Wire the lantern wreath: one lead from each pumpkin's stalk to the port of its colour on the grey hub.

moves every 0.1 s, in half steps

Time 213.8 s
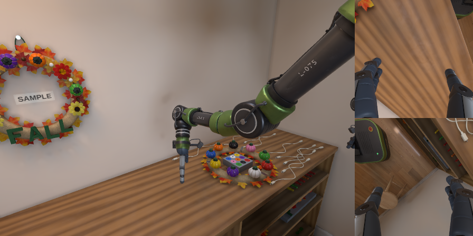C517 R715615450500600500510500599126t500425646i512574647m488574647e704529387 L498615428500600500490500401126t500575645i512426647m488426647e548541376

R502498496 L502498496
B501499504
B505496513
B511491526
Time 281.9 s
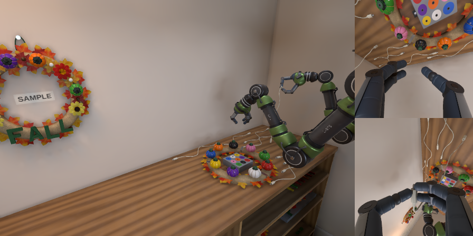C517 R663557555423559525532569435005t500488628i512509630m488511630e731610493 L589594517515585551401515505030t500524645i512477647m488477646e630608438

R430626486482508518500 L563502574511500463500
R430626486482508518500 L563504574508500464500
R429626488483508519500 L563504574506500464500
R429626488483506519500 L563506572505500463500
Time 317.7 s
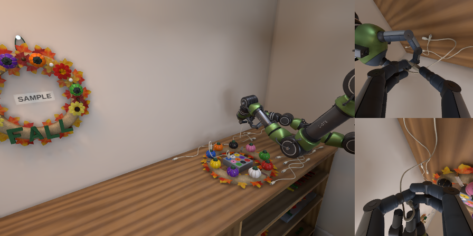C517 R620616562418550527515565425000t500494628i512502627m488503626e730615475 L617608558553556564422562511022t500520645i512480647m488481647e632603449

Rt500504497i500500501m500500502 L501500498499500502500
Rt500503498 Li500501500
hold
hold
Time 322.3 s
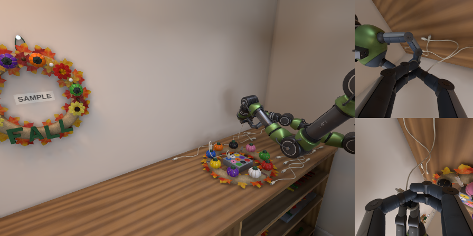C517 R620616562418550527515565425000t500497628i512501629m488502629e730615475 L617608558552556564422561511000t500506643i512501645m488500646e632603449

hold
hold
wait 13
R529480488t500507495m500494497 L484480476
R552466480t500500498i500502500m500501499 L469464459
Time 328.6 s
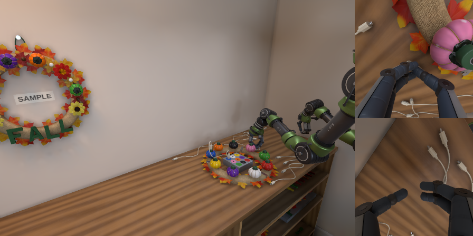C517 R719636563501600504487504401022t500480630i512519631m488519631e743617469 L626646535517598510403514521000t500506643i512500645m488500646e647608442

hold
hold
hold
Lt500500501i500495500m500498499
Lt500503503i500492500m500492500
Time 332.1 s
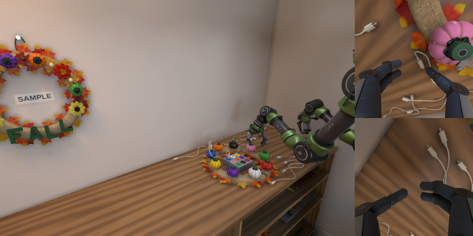C517 R719636563501600504487504401022t500480630i512519631m488519631e743617469 L626641535517598510403514521050t500534646i512467647m488467647e646608443

L501426498
L500424500
L499438497
L499458497
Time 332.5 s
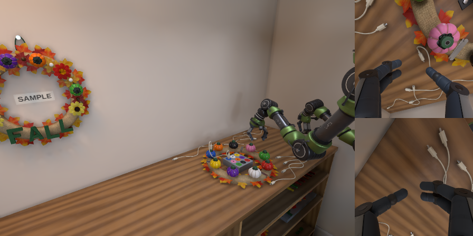C517 R719636563501600504487504401022t500480630i512519631m488519631e743617469 L626631535516598510403514521050t500534646i512467647m488467647e646606447

hold
hold
hold
hold
R472486506 L494468493t500495500i500505500m500504500
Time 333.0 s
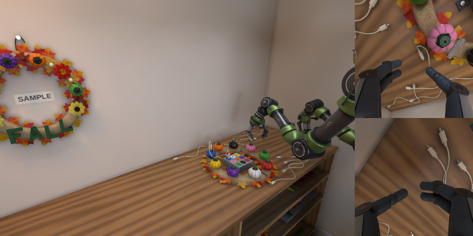C517 R719636563501600504487504401022t500480630i512519631m488519631e743617469 L626629535517598510403514521050t500534646i512467647m488467647e646606447

R444476514500498500500 L486438488m500510500
R410474523500496500500 L469412476t500494500i500506500m500505500
R392482526500494500500 L452402465502500501500t500494500i500506500m500505500
R377490531499490502500 L436404452505500504500t500498500i500502500m500501500
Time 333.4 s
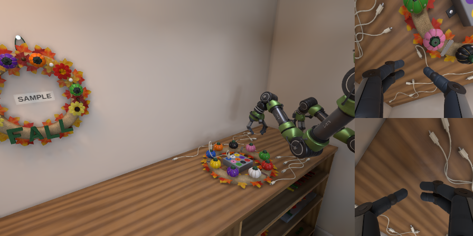C517 R708633566501600504489504401022t500480630i512519631m488519631e739616476 L622618533516598511403514521037t500527646i512473647m488473647e644604450

R370496532499488502500 L423410440508502506500t500492498i500506499m500507499
R365500533499488502500 L412422431511502511500t500498500i500503500m500503500
R365502533500486500500 L403432425512502514500t500491497i500508498m500506498
R362506534500486500500 L399442421513500516500t500501500i500501500m500499500
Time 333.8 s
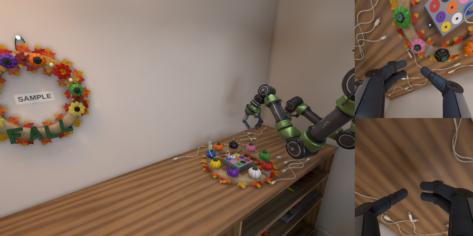C517 R687633571500600503495503400022t500480630i512519631m488519631e730612486 L609605523512598516403508522027t500522645i512478646m488478646e639605448

R362508534502484501500 L397452418514500519500i500499500
R364512535502484501500 L396460418515500521500m500498501
R367514534502484501500 L396470418513500525500t500502501
R374518532502486501500 L399478419511498526500
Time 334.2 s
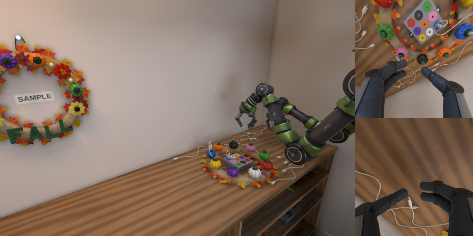C517 R666635577501600503504503400022t500480630i512519631m488519631e719607494 L592598511502597523403496522029t500523645i512478646m488477646e634607441

R379522530501486503500 L404488423508496527500
R394530525501488503500 L414502432506496526500
R413534522 L429514442505496524500
R443528513 L453516461504498517500
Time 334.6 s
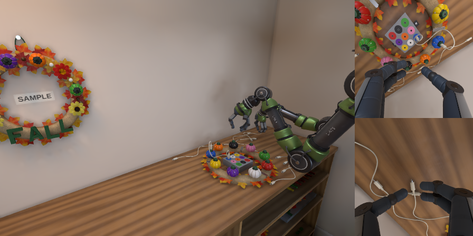C517 R650639581500600503510503401022t500480630i512519631m488519631e709599500 L579597501489596527404484521030t500524645i512477646m488477647e633611432

L477510477
hold
L500500496
hold
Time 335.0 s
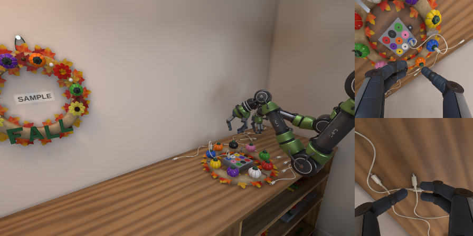C517 R644642582499600503511503401022t500480630i512519631m488519631e706598501 L575599497484595528404478520030t500524645i512477646m488477647e634612429

hold
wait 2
R504498500
hold
hold
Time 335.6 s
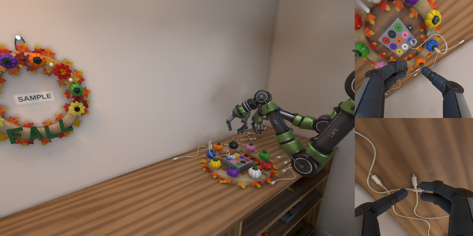C517 R644642582499600504511504401022t500480630i512519631m488519631e706598501 L575599497484595528404478520030t500524645i512477646m488477647e634612429

hold
hold
R502526501500494500500
R502554501501488498500
R502576501
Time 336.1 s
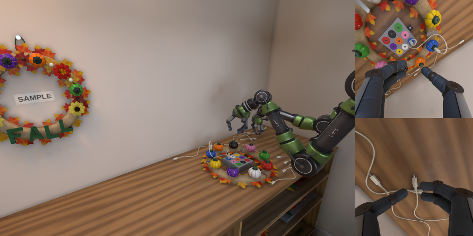C517 R644644583499600504512504401022t500480630i512519631m488519631e707598501 L575599497484595528404478520030t500524645i512477646m488477647e634612429

R500578500
R501566498
R501550498
R503530499
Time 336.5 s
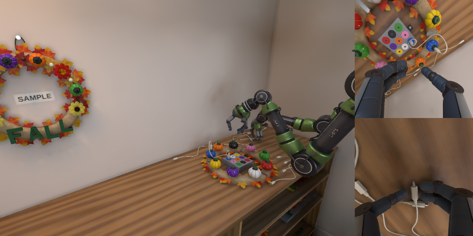C517 R644656583500600503516503401022t500480630i512519631m488519631e707598501 L575599497484595528404478520030t500524645i512477646m488477647e634612429

R503514499
hold
hold
hold
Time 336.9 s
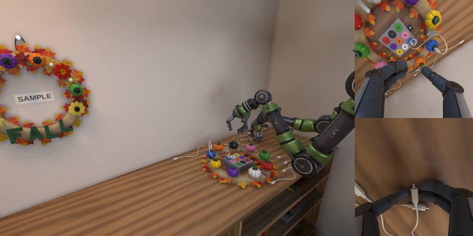C517 R644657583500600504516504401021t500481629i512519630m488519630e707598501 L575599497484595528404478520030t500524645i512477646m488477647e634612429

R505506498497500512500t500504500i500495500m500495500
R505506498494500524500
R507504499494500524500t500504500
Rt500504501i500496501m500495500
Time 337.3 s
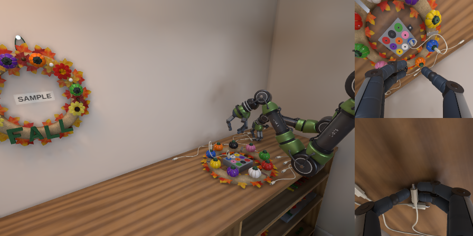C517 R644657583490600502516504401013t500484629i512514630m488514630e710600500 L575599497484595528404478520030t500524645i512477646m488477647e634612429

Rt500504501i500496501m500495500
Rt500504501i500496501m500495500
Rt500499501i500496501m500501500
Rt500502499i500499500m500498499
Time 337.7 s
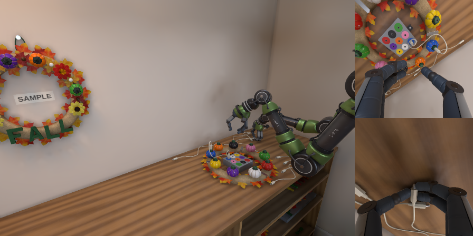C517 R644657583488599502516504401008t500486630i512511630m488512631e711601500 L575599497484595528404478520030t500524645i512477646m488477647e634612429

Rt500506496i500497498m500495497
Rt500510494i500495497m500491496
Rt500510494i500494497m500491496
Rm500492496
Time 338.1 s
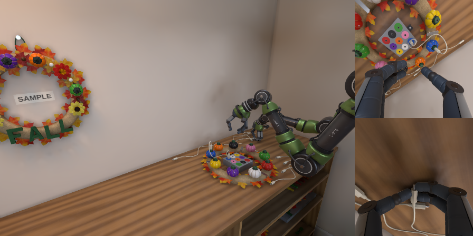C517 R644657583489599502516503401006t500488628i512510629m488511630e711601500 L575599497484595528404478520030t500524645i512477646m488477647e634612429

hold
hold
R500480494m500491495 L503498508502496496500
R499452491 L506498518506494492500
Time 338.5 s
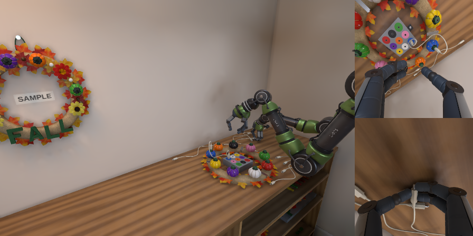C517 R644657583489599501516503401005t500488628i512510629m488511630e711601500 L575599498485595528404479519030t500524645i512477646m488477647e634612429

R494422489 L507496529509492484500
R493400486 L510496534510490480500
R490384483 L510494539511488479500
R486374481500498500500 L511496541512488477500
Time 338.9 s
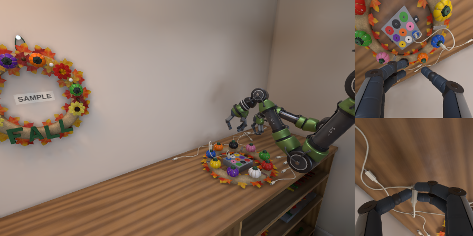C517 R643644581488599502516503401005t500488628i512510629m488511630e710601499 L576599503491594532402486513030t500524645i512477646m488477647e632610432

R484366480 L512496544513486475500
R482362480501494503500 L511496546513486473500
R481358477500492504500 L511494548515486474500
R480358476501488507500 L512494548516486472500
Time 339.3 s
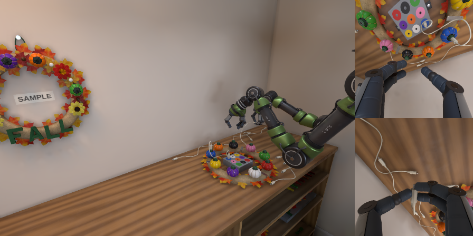C517 R640620578487599502519504402005t500488628i512510629m488511630e707598501 L578598511503592539400501505030t500524645i512477646m488477647e629608437

R480356476501486509500 L512494548516486472500
R480356474502482510500 L513496547514486471500
R480356474502480512500 L512496548514486471500
R483356473503476514500 L512496548514484471500
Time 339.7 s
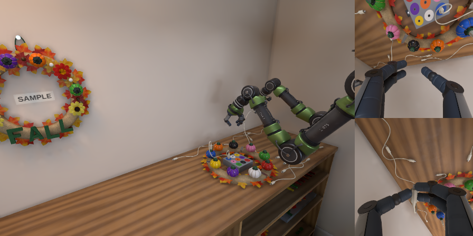C517 R636598574481598502527507404005t500488628i512510629m488511630e702593504 L580598519514587547401517498030t500524645i512477646m488477647e626605441

R487358473504472517500 L512496548513484473500
R490356472503468519500 L514494549515484474500
R496356472504466521500 L514494549515486474500
R501358472503462523500t500508496m500491494 L514494549516486472500
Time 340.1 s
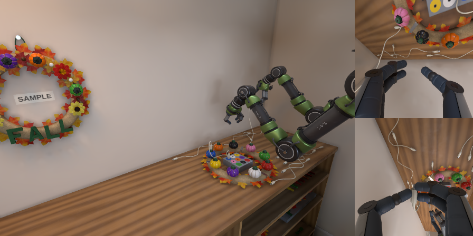C517 R634575570471596500542512410005t500488628i512510629m488511630e699587510 L581597527522580555405531492030t500524645i512477646m488477647e624603444

R510362472504460526500 L512496548514486471500
R520368472506458526500 L514496549514486471500
R535376473506458526500 L514496549514486471500
R549384475506456526500 L515496547515486474500
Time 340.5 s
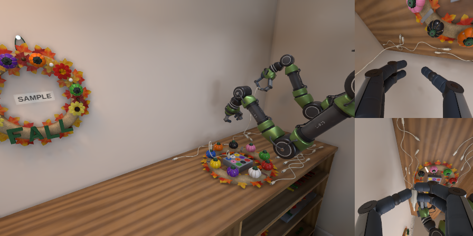C517 R637555566459591495559522422005t500488628i512510629m488511630e699581517 L583597536529572563412546488030t500524645i512477646m488477647e622601446

R570392477504456526500 L513496547515486474500
R591402479504458526500 L514498545515486474500
R612420481503462523500 L512496544513486475500
R625436485502468520500 L512496540512486477500
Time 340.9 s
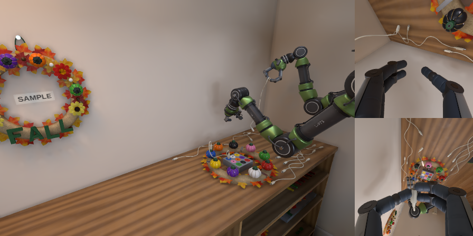C517 R650540563449585487571533437005t500488628i512510629m488511630e707577526 L585596543533562571421559485030t500524645i512477646m488477647e621600447

R635454489502474516500 L509496530509490484500
R636468491502480512500
R630482494501486509500
R623490497 L501498498501500498500
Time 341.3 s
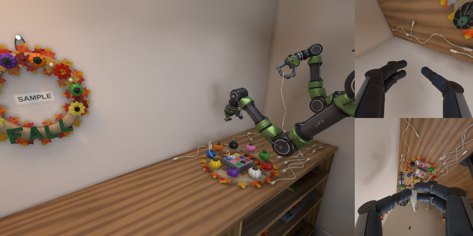C517 R668535562445582483574538445005t500488628i512510629m488511630e722577533 L586596546534558574424564484030t500524645i512477646m488477647e621599448

R609496498
R592498497499496502500
R564500498
R536500498500498500500
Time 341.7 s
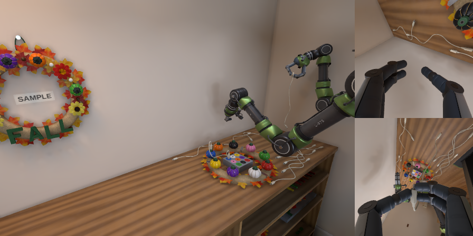C517 R684535562444581481575539447005t500488628i512510629m488511630e733578535 L586596546534558574425564485030t500524645i512477646m488477647e621599448

hold
hold
hold
hold
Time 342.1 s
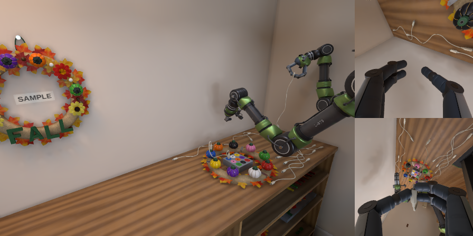C517 R685535562444581481575539447005t500488628i512510629m488511630e735578535 L586596546535558574425564485030t500524645i512477646m488477647e621599448

hold
R499498497
R498498495
hold
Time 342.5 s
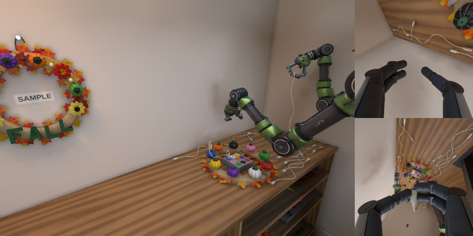C517 R685535562444581481575539447005t500488628i512510629m488511630e734578535 L586596546535558574425564485030t500524645i512477646m488477647e621599448

hold
hold
hold
hold
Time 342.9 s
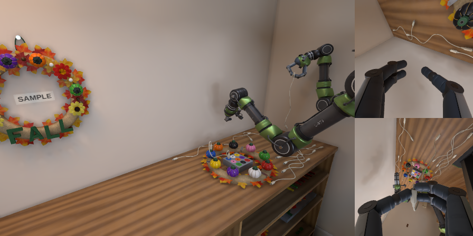C517 R685535562444581481575539447005t500488628i512510629m488511630e734578535 L586596546535558574425564485030t500524645i512477646m488477647e621599448

hold
hold
hold
hold
